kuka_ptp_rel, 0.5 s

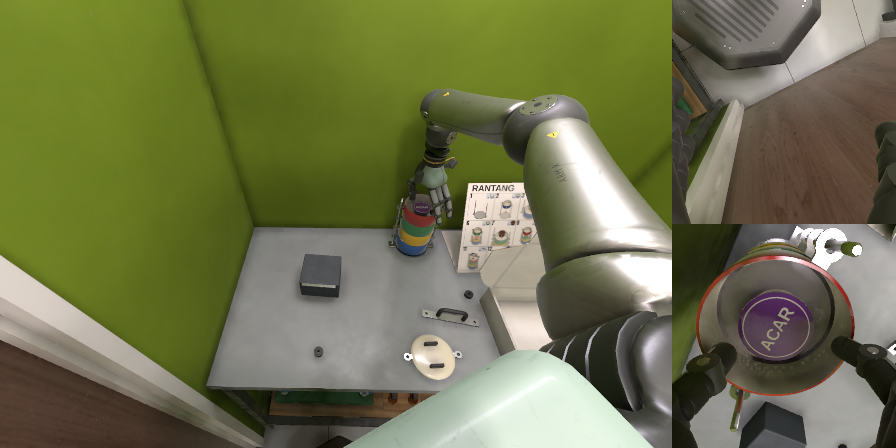R joints 99 43 -129 46 -72 27 -95, 602 -544 1032, -4 -1 -100, -99 -16 4, 66, tips 0 -43 145, 23 83 142, 0 41 146, -23 85 142. L joints -42 4 -9 126 0 -97 -45, 164 196 815, -22 0 -98, -56 82 12, 126, tips 0 76 145, 23 -74 147, 0 -74 147, -23 -74 147. Torso joints 874. Base. Head -24 46. Camera 129 -35 1602, 63 -28 -72, -41 -91 0

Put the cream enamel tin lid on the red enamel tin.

R: PTP_REL {A1 6.15, A2 17.12, A3 8.51, A4 36.90, A5 -3.61, A6 -16.58, A7 21.86}
R: GRIP(78.2)
R: SET_thumb({thumb_x 0.0, thumb_y -1.0, thumb_z 0.0})
R: SET_index({index_x 0.0, index_y 15.3, index_z -11.4})
R: SET_middle({middle_x 0.0, middle_y 2.5, middle_z -0.1})
R: SET_ring({ring_x 0.0, ring_y 13.4, ring_z -9.4})
L: PTP_REL {A1 0.19, A2 -0.15, A3 0.14, A4 -0.14, A5 0.00, A6 -0.14, A7 -0.20}
